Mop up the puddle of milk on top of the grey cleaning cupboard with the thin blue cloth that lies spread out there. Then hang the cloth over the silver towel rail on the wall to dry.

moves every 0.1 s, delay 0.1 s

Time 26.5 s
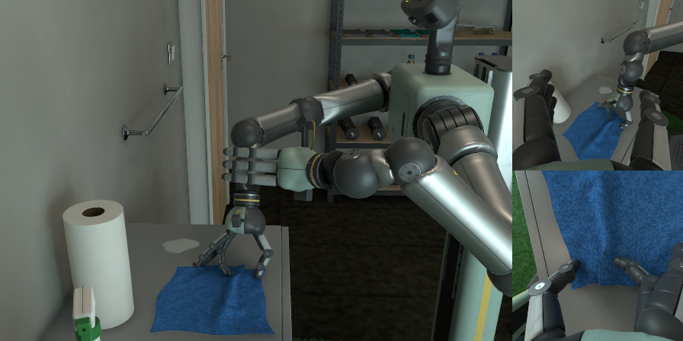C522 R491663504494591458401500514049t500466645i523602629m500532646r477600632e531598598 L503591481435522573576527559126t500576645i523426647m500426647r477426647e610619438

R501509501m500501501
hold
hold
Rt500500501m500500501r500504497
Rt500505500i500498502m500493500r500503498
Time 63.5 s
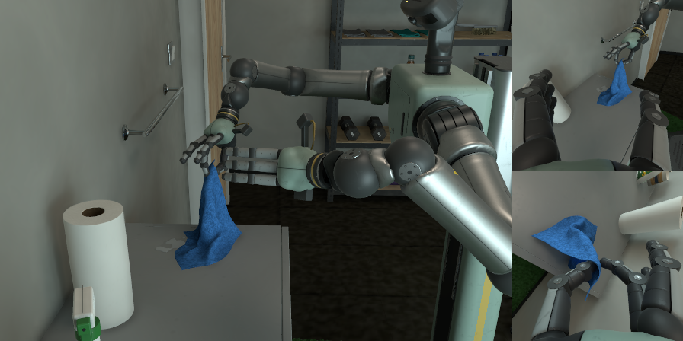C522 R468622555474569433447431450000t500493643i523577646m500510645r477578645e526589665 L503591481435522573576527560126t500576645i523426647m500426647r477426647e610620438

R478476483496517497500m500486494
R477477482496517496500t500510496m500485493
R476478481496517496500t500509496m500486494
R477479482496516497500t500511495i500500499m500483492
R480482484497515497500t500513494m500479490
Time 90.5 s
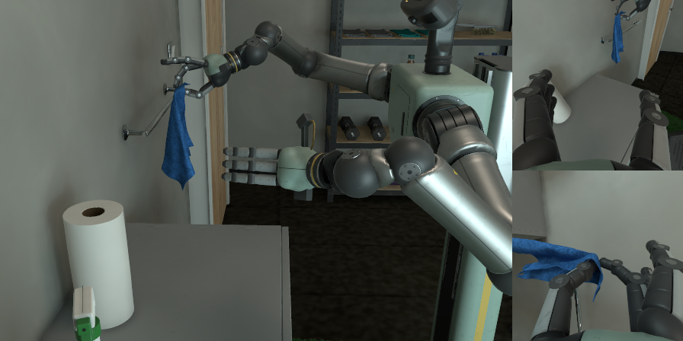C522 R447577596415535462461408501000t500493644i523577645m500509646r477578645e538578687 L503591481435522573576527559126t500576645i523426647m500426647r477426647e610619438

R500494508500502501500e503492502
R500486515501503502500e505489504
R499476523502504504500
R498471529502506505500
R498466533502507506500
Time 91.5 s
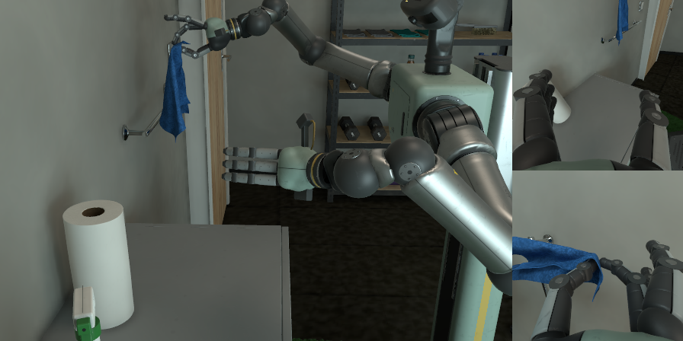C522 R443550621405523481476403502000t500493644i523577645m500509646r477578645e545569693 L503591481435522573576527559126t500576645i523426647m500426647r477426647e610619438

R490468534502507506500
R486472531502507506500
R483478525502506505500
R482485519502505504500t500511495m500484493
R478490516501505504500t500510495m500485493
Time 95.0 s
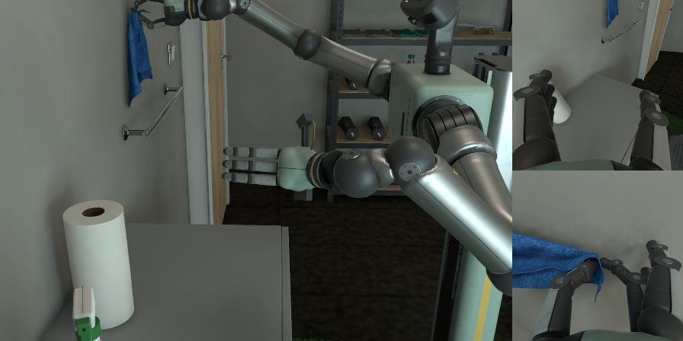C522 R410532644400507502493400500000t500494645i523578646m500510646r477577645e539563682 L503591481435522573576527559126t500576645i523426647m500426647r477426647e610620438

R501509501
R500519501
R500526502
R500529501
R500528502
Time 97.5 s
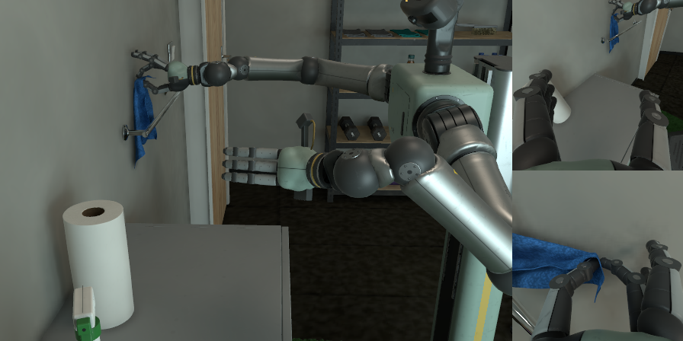C522 R409581644400507502493400500000t500494644i523578646m500510646r477577645e542586693 L503591481435522573576527559126t500576645i523426647m500426647r477426647e610619438

hold
hold
hold
hold
R511502500497501500500
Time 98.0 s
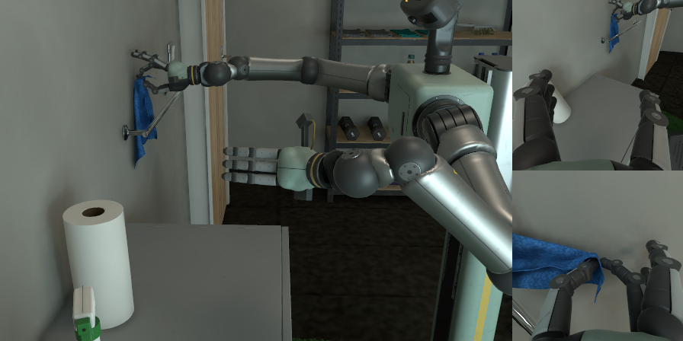C522 R409581644400507502493400500000t500494644i523578646m500510646r477577645e542586693 L503591481435522573576527559126t500576645i523426647m500426647r477426647e610619438

R520504500493501500500e509502509
R528505500490501500500e512503514
R531505500488501500500e515506514
R532506500487501500500t500511495m500483492e515508515
R531508500488502500500t500514493m500479490e514507513
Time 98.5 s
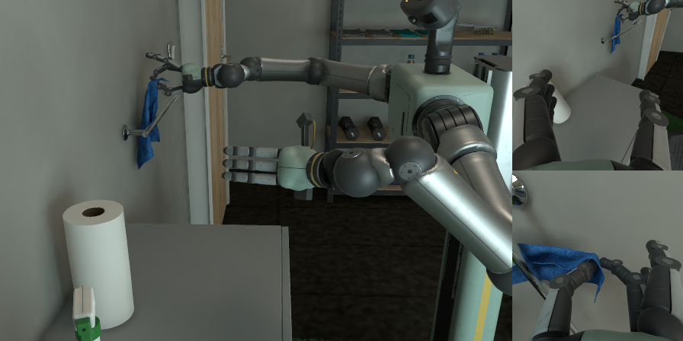C522 R422583644400508502493402516000t500494644i523578646m500510646r477577645e548587699 L503591481435522573576527559126t500576645i523426647m500426647r477426647e610619438

R530510499487502500500t500516491m500476487
R530513499486501500500t500518490m500473485
R528518500486501500500t500517491m500475486
R525521500485502500500t500514493i500499500m500478489
R522524500485502500500t500510495m500485493r500499500
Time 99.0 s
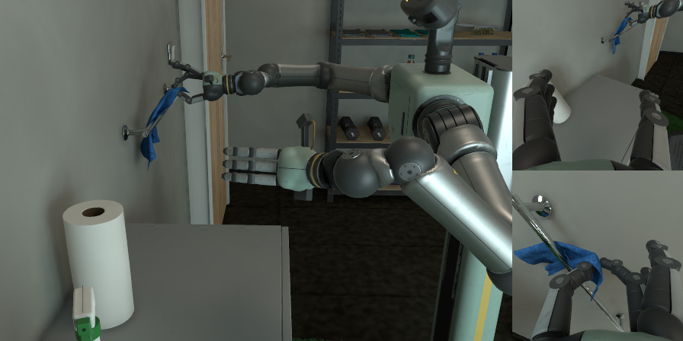C522 R437590644400509503493409540000t500494644i523578646m500510646r477577645e556593706 L503591481435522573576527559126t500576645i523426647m500426647r477426647e610619438

R520526500485502500500e511508506
R518527500485502500500
R516528500485502500500i500501500m500484493r500501500
R512530501485502500500
R508530501485502501500
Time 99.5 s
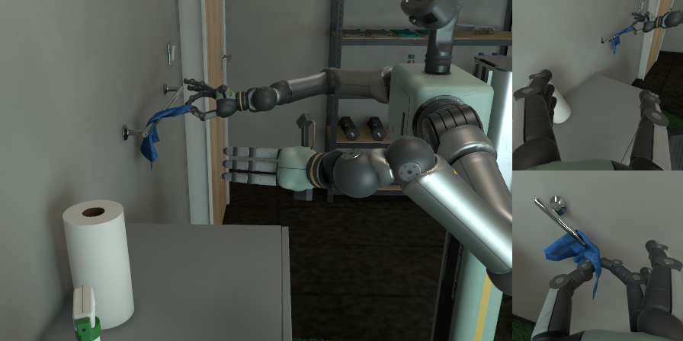C522 R446604643401511503494424565000t500494644i523577646m500510646r477577645e563599710 L503591481435522573576527559126t500576645i523426647m500426647r477426647e610619438

R502530501485502501500
R497528501486501500500
R493527500488501500500e493509494
R490526501489501501500
R487523501489501501500
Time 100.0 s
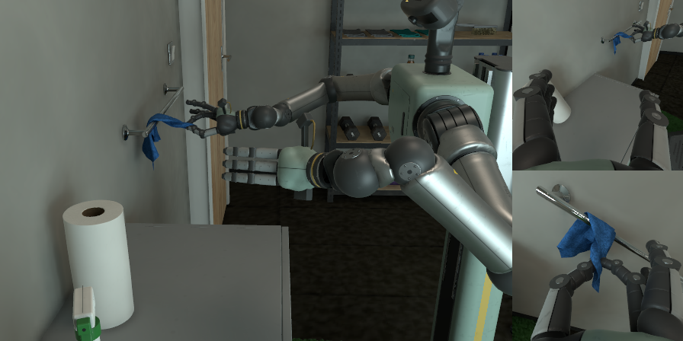C522 R444619643401512503495443582000t500494644i523578646m500510646r477577646e563606709 L503591481435522573576527559126t500576645i523426647m500426647r477426647e610619438

R486524502489501500500
R487522501489501500500
R487523501489502500500
R487523501490502500500
R487523501490501500500e492510490
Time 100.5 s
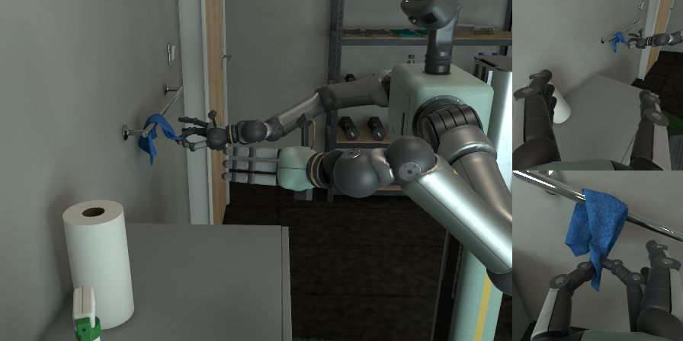C522 R436632644401513503497461592000t500494644i523578646m500510646r477577646e559613704 L503591481435522573576527559126t500576645i523426647m500426647r477426647e610619438

R486523502489501500500e491510489
R487522502490501500500e492511489
R490519501492501500500e494510491
R493512501494501501500e495506493
R497507501
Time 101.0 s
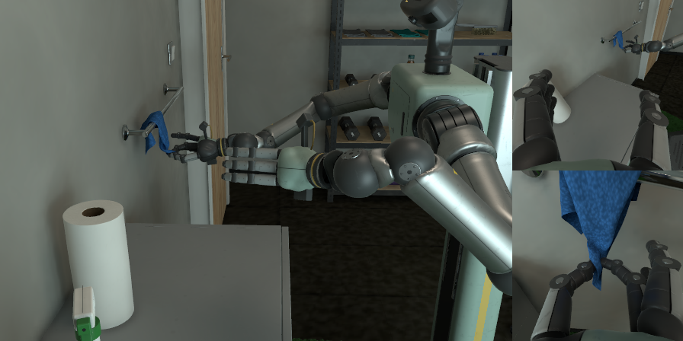C522 R429642644401514502499478597000t500494644i523578646m500510646r477577646e555619698 L503591481435522573576527560126t500576645i523426647m500426647r477426647e610619438

R500503500499500500500
hold
hold
R501500501
hold
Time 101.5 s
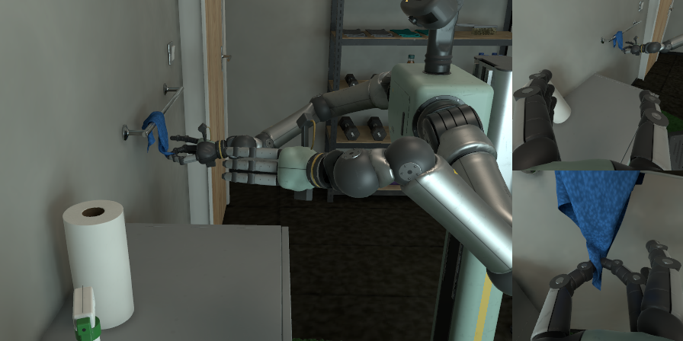C522 R428643644401514502499479598000t500494644i523578646m500510646r477577646e555619697 L503591481435522573576527559126t500576645i523426647m500426647r477426647e610619438

hold
hold
hold
hold
hold
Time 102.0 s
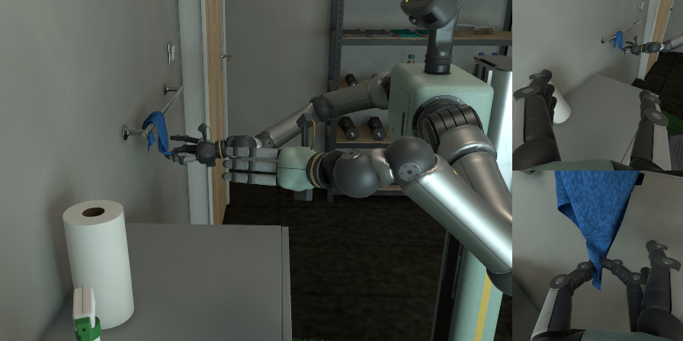C522 R428643644401514502499479598000t500494644i523578646m500510646r477577646e555619697 L503591481435522573576527559126t500576645i523426647m500426647r477426647e610619438

hold
hold
hold
hold
Rt500506498i500501499m500487495r500502499
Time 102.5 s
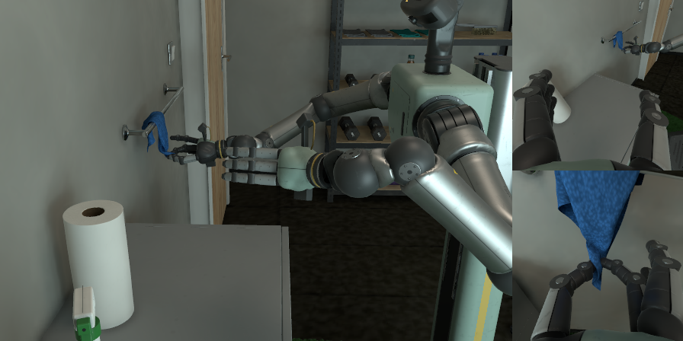C522 R428643644401514502499479598000t500494644i523578646m500510646r477577646e555619697 L503591481435522573576527559126t500576645i523426647m500426647r477426647e610619438

Rt500482507i500510495m500511504r500510495
Rt500449507i500519489m500543505r500514492
Rt500436501i500516490m500555503r500522486
Rt500450498i500512492m500544499r500517487
Rt500470494i500508493m500531494
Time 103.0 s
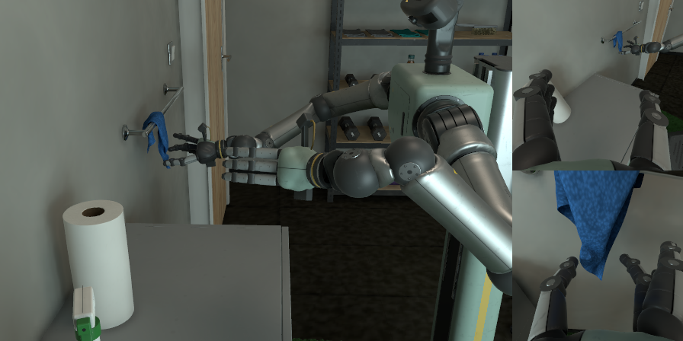C522 R428643644401514502499479598085t500449652i523594636m500552653r477596635e555619697 L503591481435522573576527559126t500576645i523426647m500426647r477426647e610619438

Rt500482494i500508493
Rt500488495r500502498
hold
Ri500501499r500502498
Rt500499499
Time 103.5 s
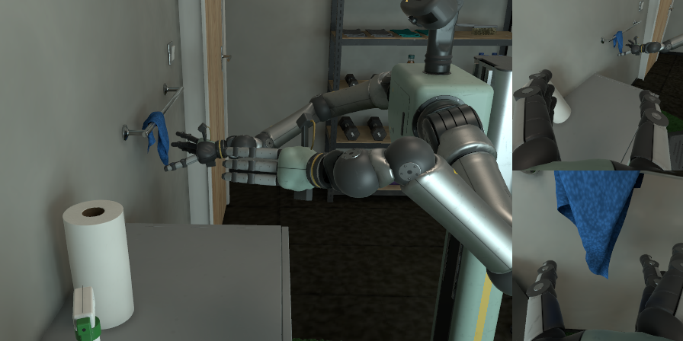C522 R428643644401514502499479598126t500425645i523602629m500573647r477598634e555619697 L503591481435522573576527559126t500576645i523426647m500426647r477426647e610619438

R507500501
R514499500r500503498
R523498500
R530497500r500504497
R535497499r500505496e516495514
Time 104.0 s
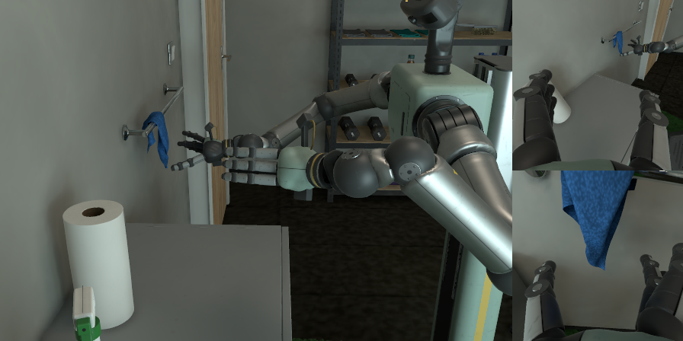C522 R435643644401514502499479598126t500424645i523602629m500574647r477598633e558619700 L503591481435522573576527559126t500576645i523426647m500426647r477426647e610619438

R537498499e516494513
R535497500
R530498500
R523499500
R516500500
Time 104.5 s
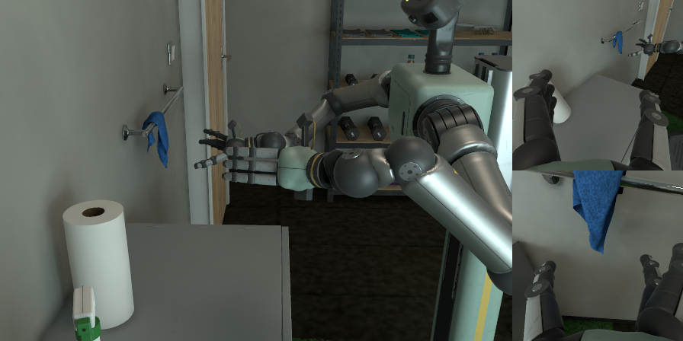C522 R453641643401514502499479598126t500424645i523602629m500574647r477602629e566617707 L503591481435522573576527559126t500576645i523426647m500426647r477426647e610619438

R508500500
R504501500
hold
hold
hold
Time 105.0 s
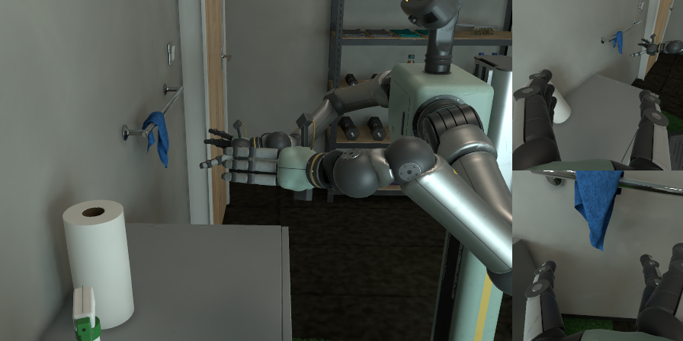C522 R456641643401514502499479598126t500424645i523602629m500574647r477603629e568618708 L503591481435522573576527559126t500576645i523426647m500426647r477426647e610619438

hold
hold
R500501500
hold
hold
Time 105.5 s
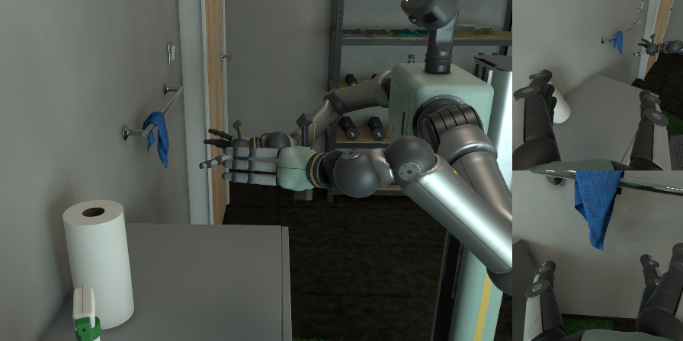C522 R456641643401514502499479598126t500424645i523602629m500574647r477603629e568618708 L503591481435522573576527559126t500576645i523426647m500426647r477426647e610619438

hold
hold
hold
hold
hold
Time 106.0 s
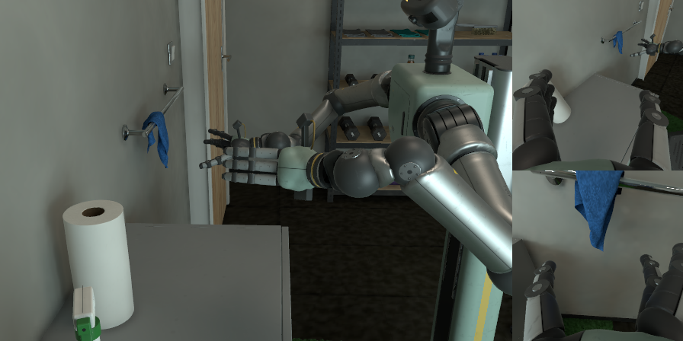C522 R456641643401514502499479598126t500424645i523602629m500574647r477603629e568618708 L503591481435522573576527559126t500576645i523426647m500426647r477426647e610619438

hold
hold
hold
hold
hold
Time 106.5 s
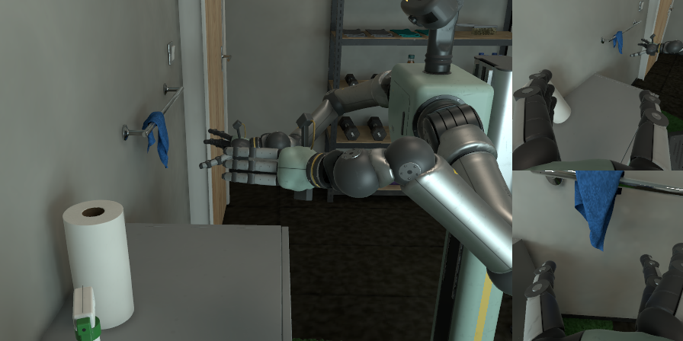C522 R456641643401514502499479598126t500424645i523602629m500574647r477603629e568618708 L503591481435522573576527559126t500576645i523426647m500426647r477426647e610619438

hold
hold
hold
hold
hold
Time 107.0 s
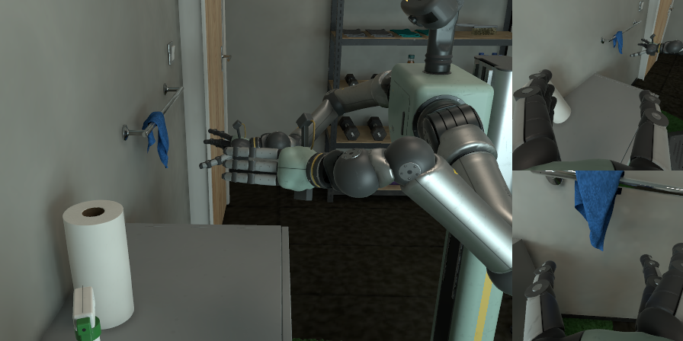C522 R456641643401514502499479598126t500424645i523602629m500574647r477603629e568618708 L503591481435522573576527559126t500576645i523426647m500426647r477426647e610619438

done
